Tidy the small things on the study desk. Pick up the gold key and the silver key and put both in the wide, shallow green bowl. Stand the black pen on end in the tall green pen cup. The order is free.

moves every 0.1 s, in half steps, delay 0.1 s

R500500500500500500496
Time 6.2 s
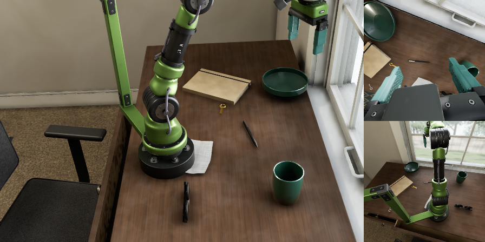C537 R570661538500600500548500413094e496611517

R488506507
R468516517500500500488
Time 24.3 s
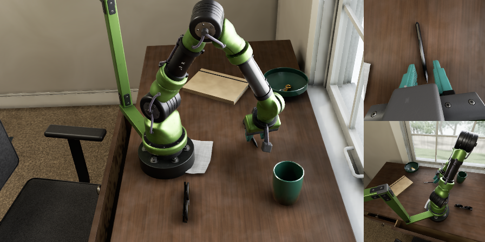C537 R536732525490586549598500520035e503616491

R502508499
hold
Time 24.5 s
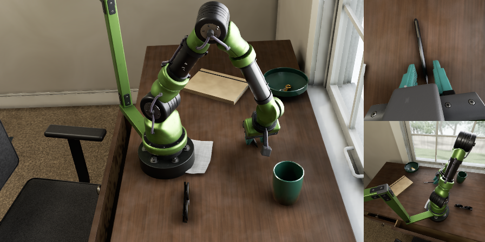C537 R536735525490586549598500520035e505617491

hold
R500500500500500500465
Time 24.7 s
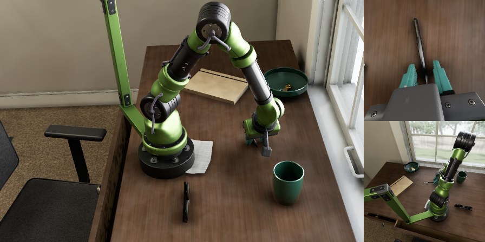C537 R536735525490587549598500520035e505617491

hold
hold
hold
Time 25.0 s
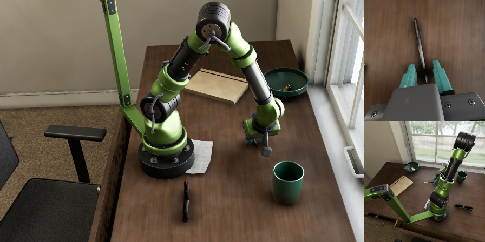C537 R536735525490587549598500520033e505617491

hold
hold
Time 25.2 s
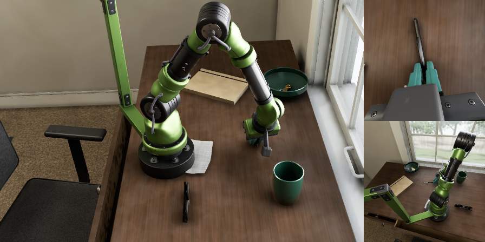C537 R536735525490587549598500520008e505617491

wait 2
R499488498
R500464496e471480525
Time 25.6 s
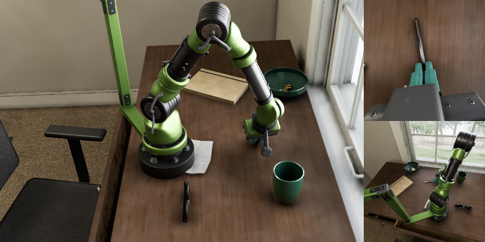C537 R536735525490587549598500520008e505617491

R501450493e460472534
R503448492e459476527
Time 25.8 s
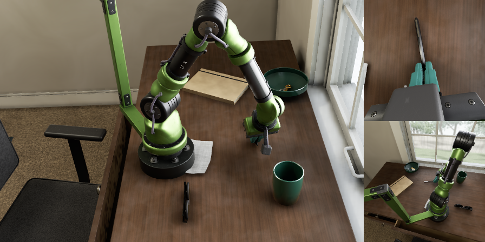C537 R536732525490587549598500520008e502615494

R503460492e471484518
hold
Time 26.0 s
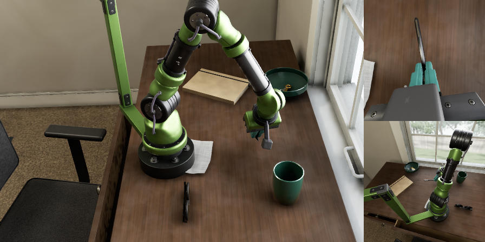C537 R536726524490587549598500520008e498612497

R499496498
hold
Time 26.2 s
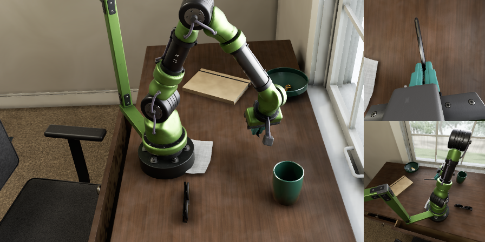C537 R537724523490587549598500520008e496611498

R500500500
R503490492496500500500
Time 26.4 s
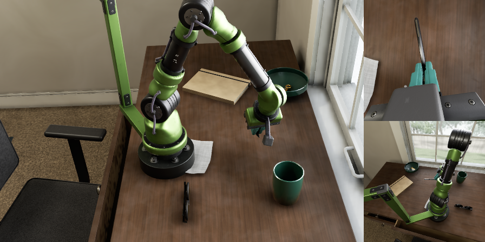C537 R536723523490587549598500520008e496611498

R507470480488500496500
R509448464476500495500
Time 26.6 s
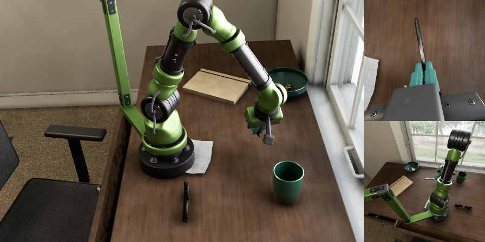C537 R537722522490588547598500520008e495611498

R513432447470500495500
R515426437465500495500
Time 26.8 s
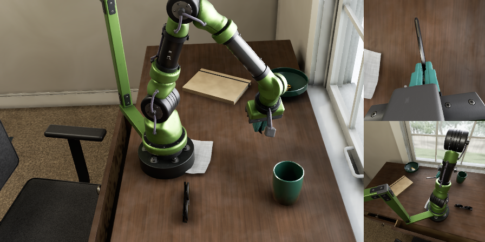C537 R538715517493592538598500520008e489609501

R515428436463500494500
R517434435462500492500
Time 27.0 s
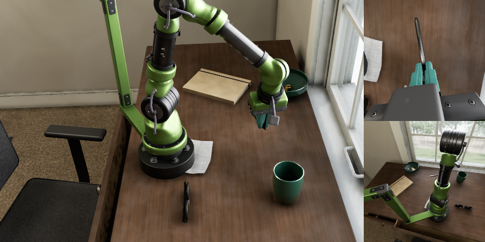C537 R540707510495597526598500520008e482607505

R517440435463500494500
R517446437463500494500
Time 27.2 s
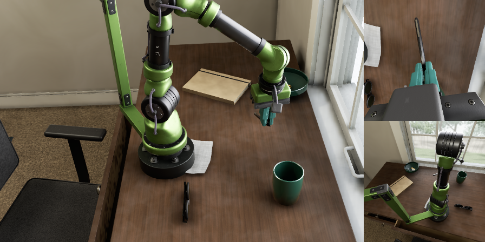C537 R541700503498599512598500519008e476606507

R515450437463498494500
R516454439463498494500
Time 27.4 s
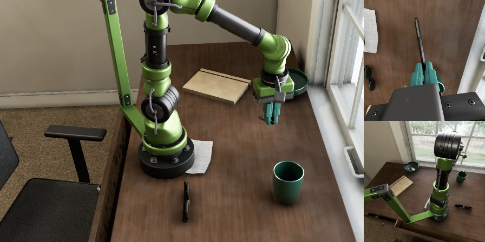C537 R543694496500600498598500519008e473605508

R515456442464500491500
R515460442464500491500
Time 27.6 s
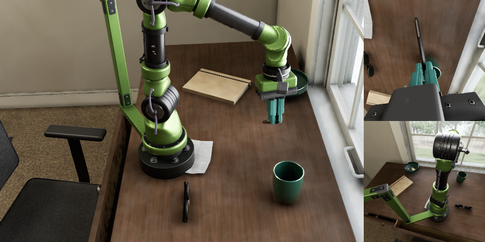C537 R545689490503599484598500520008e472605509

R515462442463500494500
R514464445463500494500
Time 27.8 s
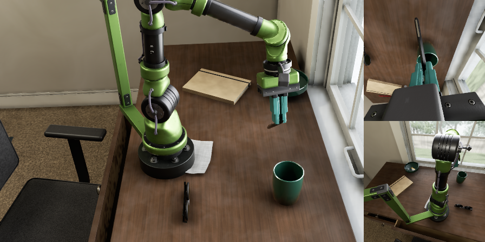C537 R546685484506596471598500520008e470605509

R515468446462500492500
R514474449462500492500
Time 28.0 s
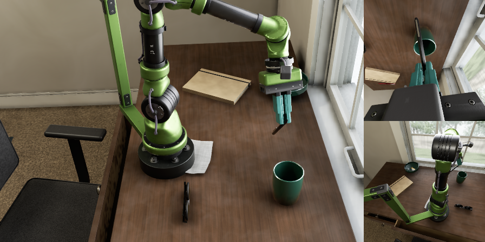C537 R548681478508591458598500520008e470605509

R514480449463500494500
R514486449463500494500
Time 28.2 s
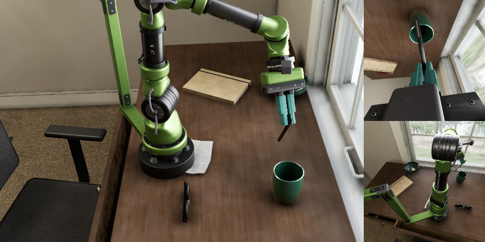C537 R549679472511584446598500520008e470605510

R512494450465500493500
R511508459469500493500
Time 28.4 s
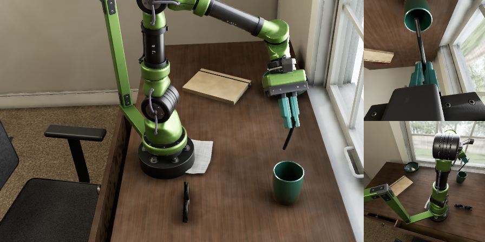C537 R551677467513575435598500519008e471605509

R508522471479500496500
R504524483490498497500
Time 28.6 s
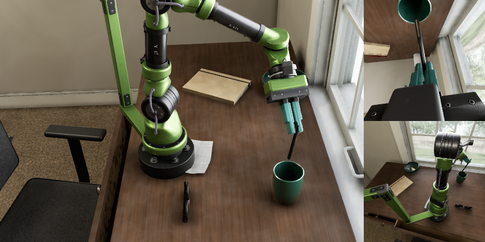C537 R552679462514568428598500519008e474605509

hold
R499502498500500500500
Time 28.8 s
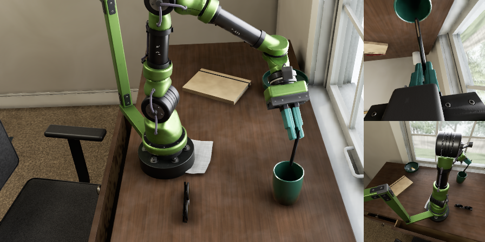C537 R552681461515566426598500520008e476606508

R500500500
hold
R500510500
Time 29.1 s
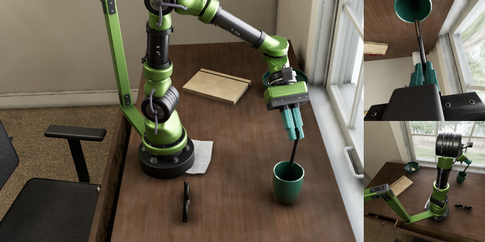C537 R552681461515566426598500520008e476606508

R500528500
R500554500
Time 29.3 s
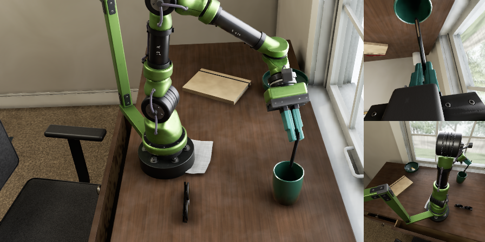C537 R552683461515566426598500520008e476606508

R500576500
R500582500
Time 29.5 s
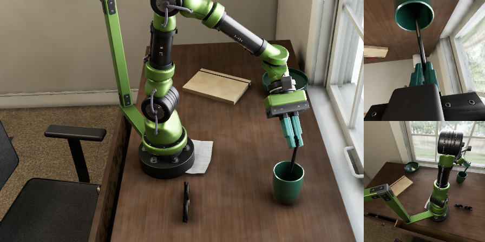C537 R552689461515566426598500520008e479606507

R498578501
R498564501e548514480
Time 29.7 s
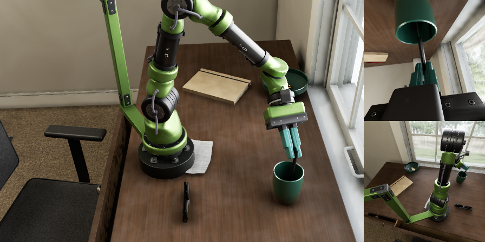C537 R552698461515566426598500520008e485607505

R501544502
R500528500
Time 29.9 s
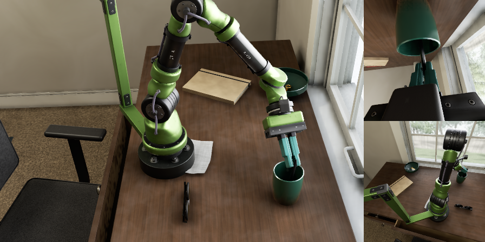C537 R552705461515566426598500520008e491609503

R500518500
R500510500500500500518
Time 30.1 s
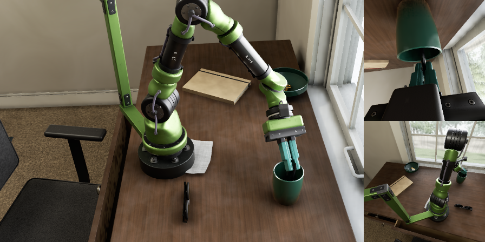C537 R552707461515566426598500520008e493610502

hold
hold
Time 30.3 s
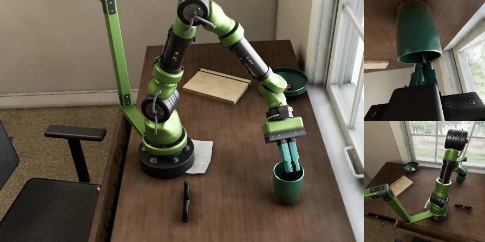C537 R552708461515566426598500520008e494610502

hold
hold
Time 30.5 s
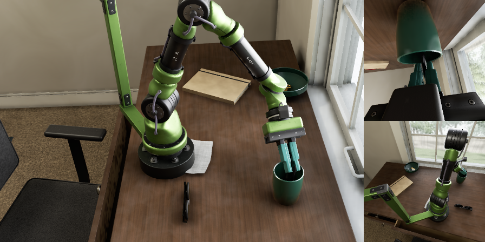C537 R552708461515566426598500520018e495610502

hold
hold
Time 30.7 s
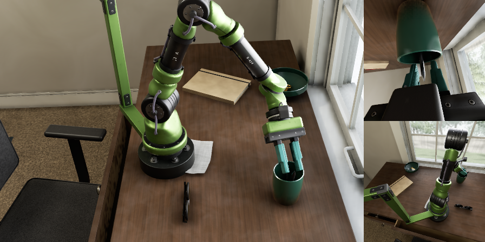C537 R552708461515566426598500520026e495610502

hold
R497486510
R497468519500500500505
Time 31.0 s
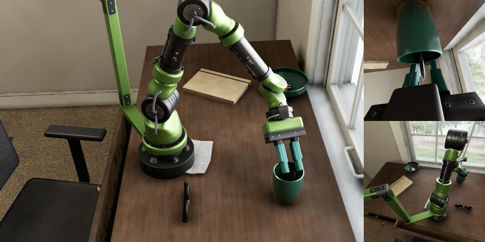C537 R552708461515566426598500520026e495610502

R495450530
R493436535500500500518
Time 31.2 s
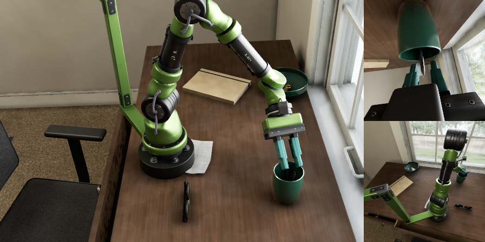C537 R552705463515566426598500520026e492609503

R493430535
R493432531500500500511
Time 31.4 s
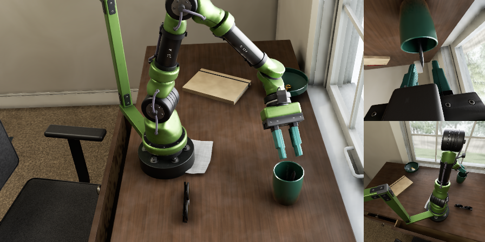C537 R551698467515566426598500520038e486607505

R495446524
R498462516
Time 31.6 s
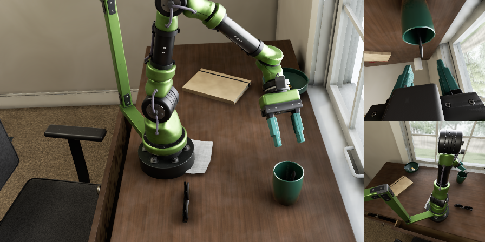C537 R550691470515566426598500520049e480606508

R499482509
R501494502
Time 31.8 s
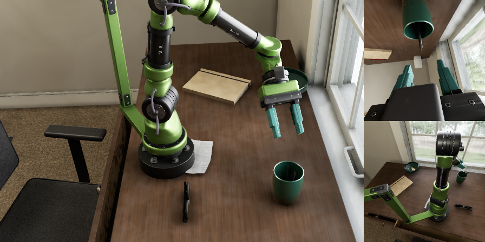C537 R550686472515566426598500520049e477606509

hold
hold
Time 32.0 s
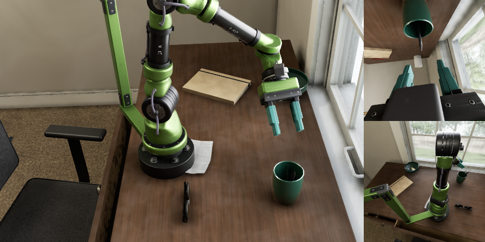C537 R550686473515566426598500520049e476606509

hold
hold
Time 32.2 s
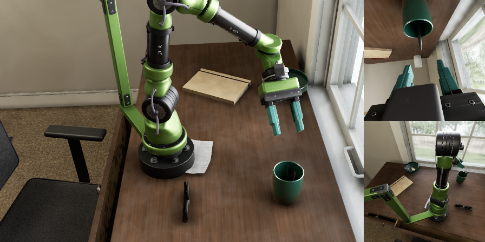C537 R550685472515566426598500520049e476606509

hold
hold
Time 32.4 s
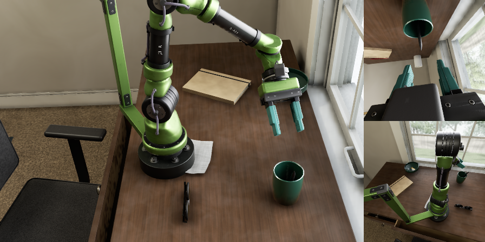C537 R550686472515566426598500520049e476606509

hold
hold
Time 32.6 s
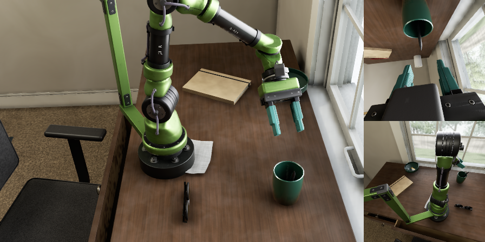C537 R550686472515566426598500520049e476606509

done
